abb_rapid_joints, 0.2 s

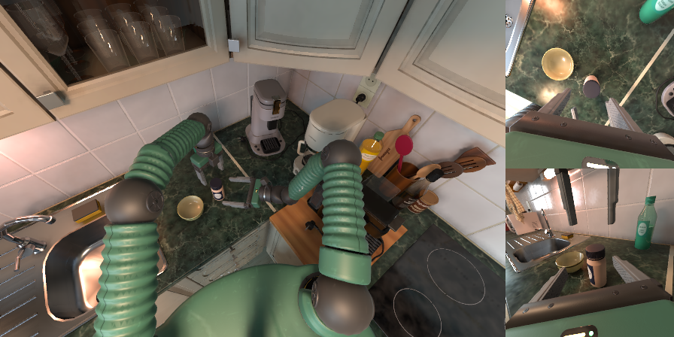R joints 32 70 16 109 97 60 -7, 542 -85 107, 53 81 -25, 84 -53 10, 101. L joints -14 58 21 56 -19 69 -117, 590 -37 195, -1 1 -100, 51 -86 -1, 83. Torso joints 791. Base. Camera 104 -29 878, 54 -20 -82, -35 -94 0
T_ROB_R: MoveAbsJ [31.7,70.4,16.5,108.8,97.4,59.8,-6.7], vmax, fine, tool0;
T_ROB_R: g_MoveTo 101.0;
T_ROB_L: MoveAbsJ [-14.3,57.6,20.6,56.4,-18.7,69.2,-116.9], vmax, fine, tool0;
T_ROB_L: g_MoveTo 83.4;
Set_torso [791.2];
Set_base [0.0,0.0,0.0];

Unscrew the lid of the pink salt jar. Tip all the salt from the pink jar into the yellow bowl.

T_ROB_R: MoveAbsJ [33.3,77.7,18.3,106.3,102.3,62.2,-8.7], vmax, fine, tool0;
T_ROB_L: MoveAbsJ [-13.8,58.8,22.4,56.2,-21.0,68.4,-126.8], vmax, fine, tool0;
T_ROB_L: g_MoveTo 81.9;
Set_base [0.0,-0.2,0.0];
